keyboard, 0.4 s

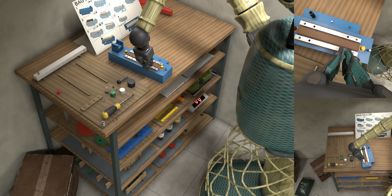R 10 1188 1441, 17 93 33, 83 4 -55, 8. Base. Camera 1276, 0 70 71, 100 0 0

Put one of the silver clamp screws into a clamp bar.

> a2 f5 x7
